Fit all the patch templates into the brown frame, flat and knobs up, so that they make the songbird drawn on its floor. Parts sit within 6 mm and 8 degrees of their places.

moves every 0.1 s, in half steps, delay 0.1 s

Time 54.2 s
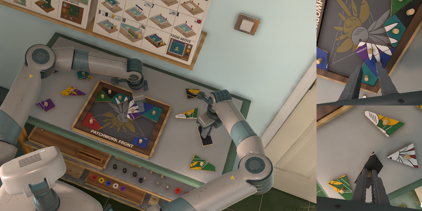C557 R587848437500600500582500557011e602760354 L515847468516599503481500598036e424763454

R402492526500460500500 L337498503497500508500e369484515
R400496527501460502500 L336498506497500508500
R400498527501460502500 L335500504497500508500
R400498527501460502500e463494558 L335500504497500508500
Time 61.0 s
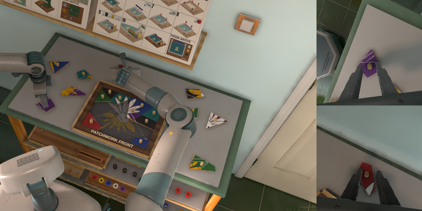C557 R498852525497568573600501504036e550783410 L413855473500600500480500598036e337765441

hold
hold
hold
R501508497
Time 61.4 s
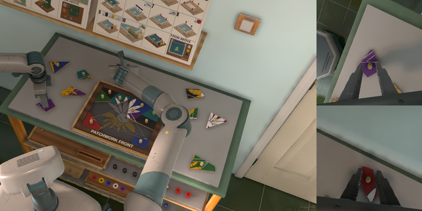C557 R496853528497567574600500504036e547784411 L413855473500600500480500598036e337765441

R502518499
R502524499
R502524499
R501518497
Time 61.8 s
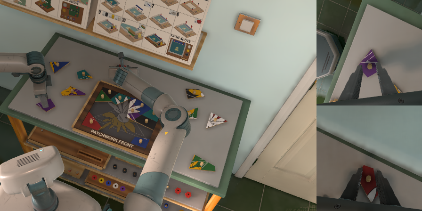C557 R496855528497567574600500504036e547786411 L413855473500600500480500598036e337765441

R501510497500500500463
hold
R501500497
hold
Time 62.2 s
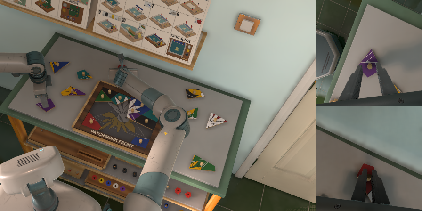C557 R496857528497567574600500504012e546788411 L413855473500600500480500598036e337765441

R501496497
R501474497
R499452494500498500500e502470499
R495448478500486500500e522460490
R486460458500470500500
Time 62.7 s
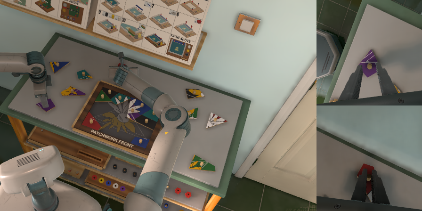C557 R496853528497567574600500504012e547786411 L413855473500600500480500598036e337765441

R474472433500450500500
R466476414501436502500
R461480408501430502500e572460459
R461486408501432502500e553458467
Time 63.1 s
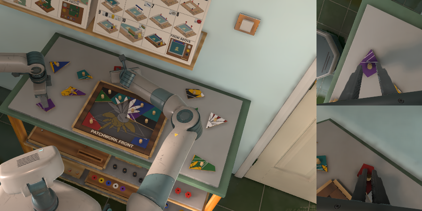C557 R492849518478567571596500530012e556780407 L413855473500600500480500598036e337765441

R462490412500434500500e544472471
R465492417500438500500e547514472
R466492419501440502500e551560473
R466492419501438502500e551598473
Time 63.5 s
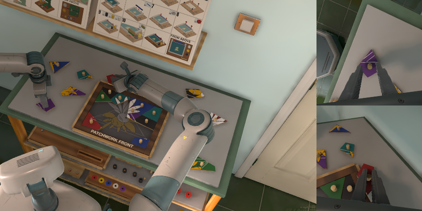C557 R486848505456568559579499561012e565775401 L413855473500600500480500598036e337765441

R463492409501432502500e541610475
R459488398501424502500
R458490392501420502500
R459494394501420502500
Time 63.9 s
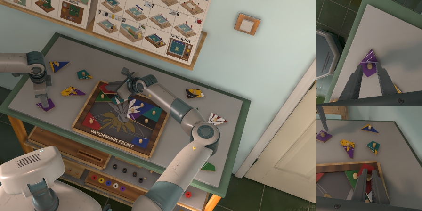C557 R480847491437568539552500585012e572789397 L413855473500600500480500598036e337766441

R464502406501430502500
R471506425501444502500
R482506451501464502500
hold
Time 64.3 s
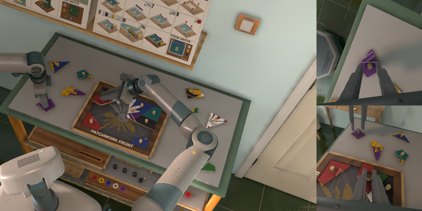C557 R475848478428567516521500598012e572798397 L413855473500600500480500598036e337766441

hold
R499498494
hold
hold
R501510493 L502504499
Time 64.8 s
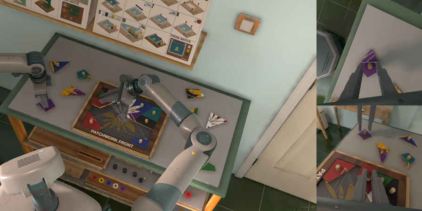C557 R474848475426567510513500599012e571800397 L413855473500600500480500598036e337766441

R501522488 L502508499
R501530488 L502514499
R501530493500498500500 L502516499
R500526496 L502516499
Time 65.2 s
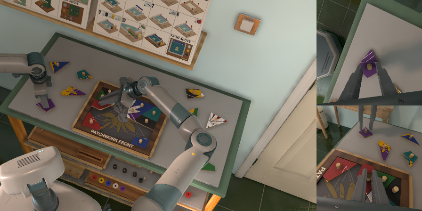C557 R474852474426567510513500599012e571802397 L414856473500600500480500598036e338766441

R501520497 L502514499
R499514503 L502510499
R499506507 L501506497
R499504507 L501504497
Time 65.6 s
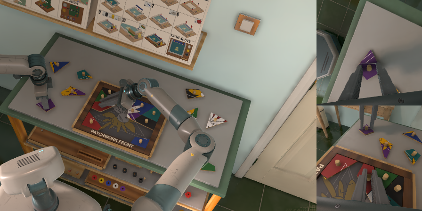C557 R474855474426567509512500599012e571804397 L414859473500600500480500598036e338768442

R500502504500500500511 L501502497500500500464
hold
hold
hold
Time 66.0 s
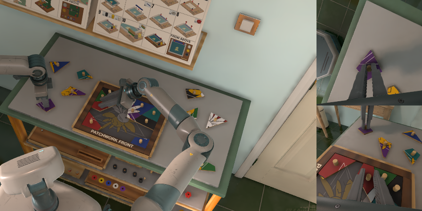C557 R474856475426567509512500599023e569805397 L414860473500600500480500598012e338768442

R501492497 L501494497
R501472497 L501474497e502484499
R505450496499500498500 L503450497
R521444484499500492500 L521442493500498500500
R543452470498500481513 L542446486500496500500
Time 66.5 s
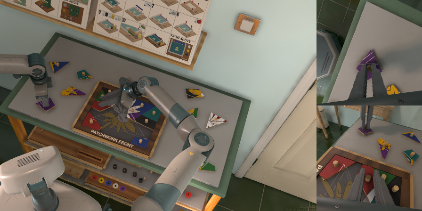C557 R474853476426567509512500599023e570803397 L414857473500600500480500598012e338766442

R576464450497498469500 L575454477500490500500
R607474435495494460500 L601458470500488500500e582464536
R627484421495490454500e550408460 L623468462500484500500e605460543
R641492413495486450500 L637480458500482500500
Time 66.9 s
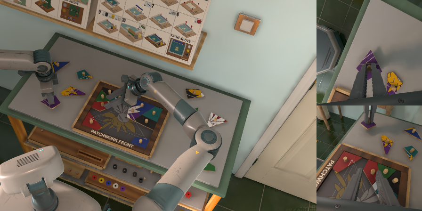C557 R483846469436577508511500599036e575792394 L423849471500600500476500597012e345761444

R647498408497480449500 L642490456500482500500
R650500404498476451500 L647496456500482500500
R652502403499470454500 L647500456502482499500e644488536
R652502405501464458500 L649498455501480497500e648486528
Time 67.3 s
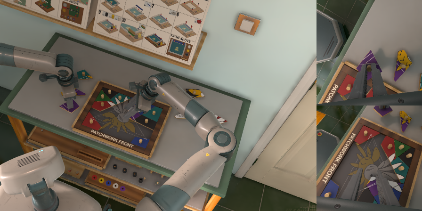C557 R506846456458591502503499600036e584779386 L445847464499600500467500594012e364756451

R652502405502460462500 L648498453501480497500e647488519
R651502406504456465500 L646498454499480498500e646492513
R651502406506450469500 L645500457499482498500e647498506
R651502406505444472500 L645498457499482498500
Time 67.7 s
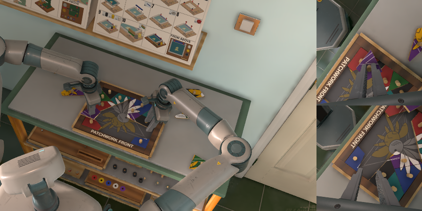C557 R529846441479598497483499598036e594773374 L468847457499600500457500590012e387754455

R649502407506440475500e560496394 L645498457502482499500
R647502408506436480500e558500386 L645498457502482499500
R644506407508432483500e556508376 L644502455502482499500
R643510409508428488500e552520371 L644504455501482497500
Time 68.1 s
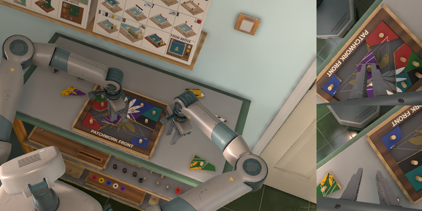C557 R553847427493600497453499588036e604772357 L491847451499600500448500586012e411753454

R632524414505428491500e544528377 L637510458501482497500
R619534423504432494500e535534388 L623514462501484497500
R595538438502442495500e523528411 L602516469501486497500
R573532452501454497500 L577514476499490498500
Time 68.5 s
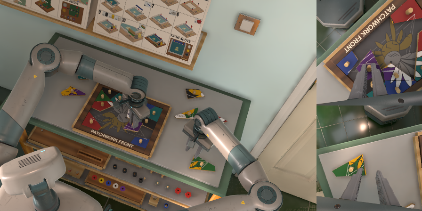C557 R575850413499600500423499564036e611776336 L514848444499600500440500580012e433756449

R544520471501470497500 L548508485
R521508484
hold
L499498498502498499500
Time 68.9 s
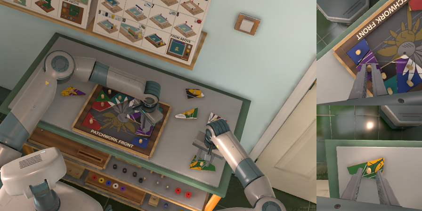C557 R585855407500600501412500547036e613778327 L524850441500600499437500577012e442759446

L499498498
hold
hold
hold
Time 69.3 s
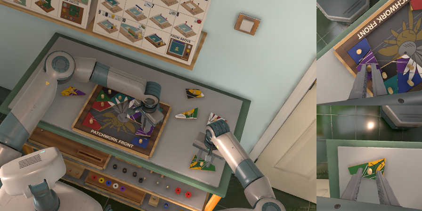C557 R585855407500600500411500546036e613779327 L524851441500600500436500577012e442759445

hold
L496498500
R495496502 L492498501
hold
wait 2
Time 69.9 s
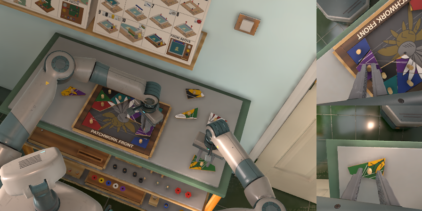C557 R585855407500600500411500546036e613778327 L524851441500600500436500577012e442759446

hold
R497504497 L496510500
R497510497 L492520501
R497516499 L492528501
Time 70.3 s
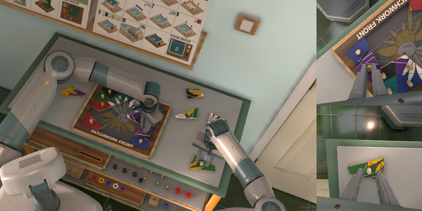C557 R585855407500600500411500546036e613779327 L524851442500600500436500577012e442759446

R497516499 L494530501
R497516499 L496526500e508518503
R499514498 L497520499e509512500
R499512498 L503512497e512508497
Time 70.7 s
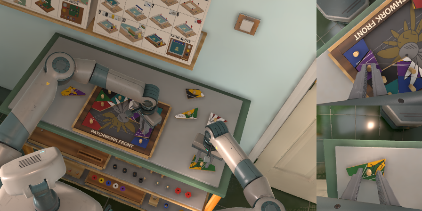C557 R585858407500600500411500546036e613780328 L523856442500600500436500577012e442762447

R499508498 L506508495
R497504499 L507504497
R497502499500500500464 L505502498500500500511
hold
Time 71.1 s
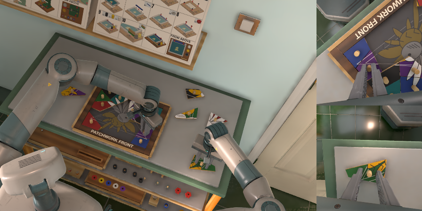C557 R585860407500600500411500546031e613780328 L524858442500600500436500577012e443763446

hold
L497498499
R497494499 L497494499
R497474499 L497472499
R494450501500502500500 L495450502
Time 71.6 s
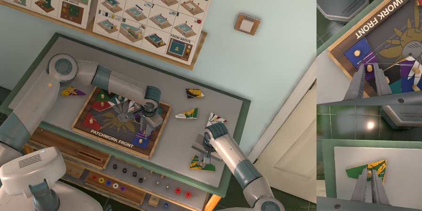C557 R585860407500600500411500546012e613780328 L525858442500600500436500577023e444763446

R479438507500516500500 L478444514501498497500
R457442517500534500500 L457450530503494497513e454470514
R431452531497560499500 L431462555504486494500e426470525
R406458544498582501500 L408470574506482493500e402472531
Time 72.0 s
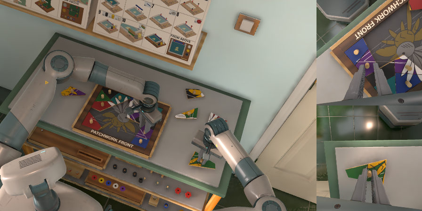C557 R583852408500600501415500552012e613777329 L522851443500600501435500576034e440759447

R387470551498598501500 L391480589507478492500e383476533
R378482555500608500500 L381488595509478491500e376482532
R371492556500614500500 L375492598509476491500e372488527
R370496558500618500500 L373494603509476491500e374492522
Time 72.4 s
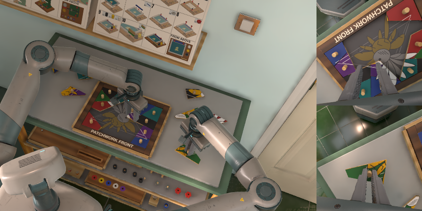C557 R567847416500600499449501586012e609773343 L507847456504600505427500569036e422754452

R367498560501620502500 L371496604510474493500
R367498560501622502500 L369498605510474493500
R364498559501622502500e428480618 L369496605512474492500e380504506
R364498559502622499500e418478616 L369496605512474492500e382506501
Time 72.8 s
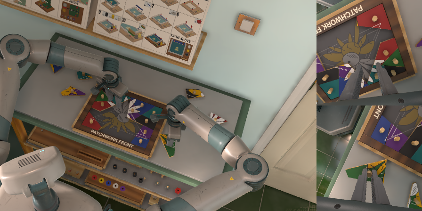C557 R547847426500600499511501599012e601770361 L487847473508599511419500558036e402753455

R365498561502620499500e411478615 L369496605513476494500e388508495
R365498561502620499500e405480611 L368498606511476495500e394514493
R367496560501620502500e400482604 L369498605511476495500e399516490
R367498560501622502500 L369496605513474494500e407518489
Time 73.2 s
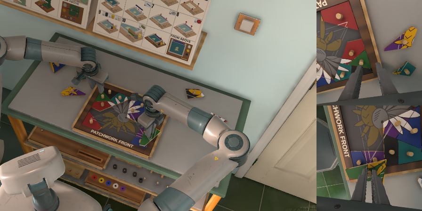C557 R525847436500600500570500572012e588766380 L467846490510598518412500547036e382754454

R367498560501622502500 L369496605514474496500e415516486
R367498560500622500500 L369496605514474496500e421520485
R369500559502622499500 L371502604514474496500e431524487
R369502559502620499500 L373510603514474496500
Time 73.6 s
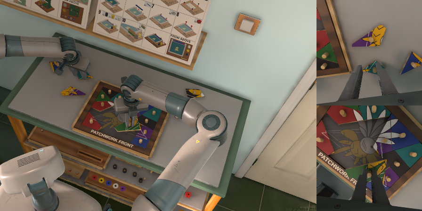C557 R504847446500600499599500513012e570762395 L446846507510596525406501534036e367756452

R376508556502614499500 L381522595513476499500e442552493
R385514552503606501500 L390532587513478499500e453560497
R403516543501590502500 L409534571511482500500
R425516534501570502500 L431530555509486500500
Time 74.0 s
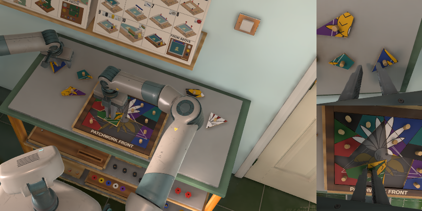C557 R484848455500600499588499452012e551761406 L427849523508594533402501521036e357762451

R454508521501546502500 L458520534
R477504508 L479508516
hold
hold
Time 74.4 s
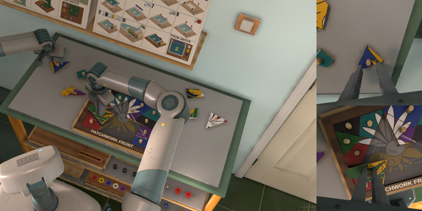C557 R475850460500600500569500427012e541762410 L418854531506593536401500515036e354767450

R499498498
hold
hold
hold
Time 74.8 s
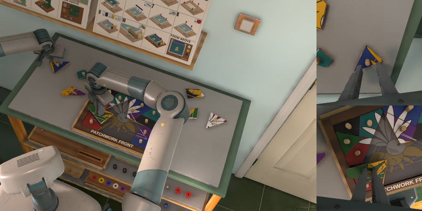C557 R474850460499600500568500426012e541762410 L418854531506593537401500515036e354767450

R503498497
R504498494 L505496496
hold
L505496496
R503498497
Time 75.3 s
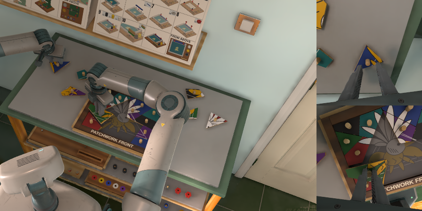C557 R474850460499600500568500427012e541762410 L418854531506593537401500515036e354767450

hold
hold
R506510495501500497500 L503504497
R511522491 L504510498
R511530491 L504514498
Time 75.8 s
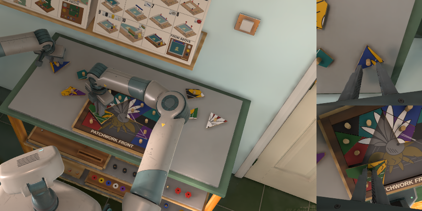C557 R475851459500600500568500427012e542762410 L418854531506593537401500515036e354767450

R510530493500502500500 L503514501502498499500
R506526495 L503514501
R501520497 L502514499
R494512501 L501510497500500500500
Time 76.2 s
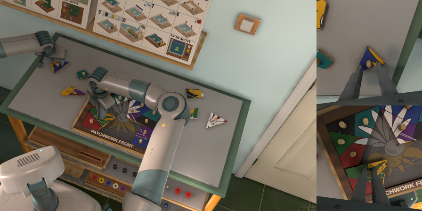C557 R476855459500600500568500426012e542765410 L419856531506593537401500515036e354768451

R489506505 L501506497
R489504505 L501502497
R495502502500500500511 L501502497500500500464
hold
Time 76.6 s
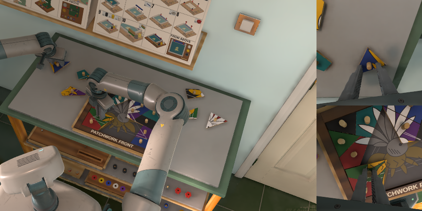C557 R475858459500600500567500426012e541766411 L419858531506593537401500515036e355769451

hold
hold
R501494497 L501494497
R501474497 L501472497
R504450498502498499500 L502450495500502500500e503474497
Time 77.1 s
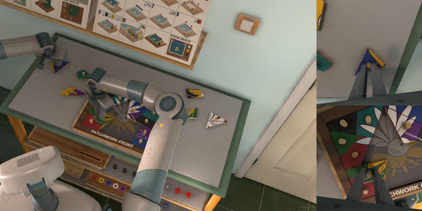C557 R475858460500600500567500426023e541766411 L419858531506593537401500515011e355770451

R523442498509496491500 L515438480500508500500e499468494
R552446499517492484513 L530442460500514500500
R589456504529490472500 L551452433500526500500
R623466510536486464500 L569460410500534500500
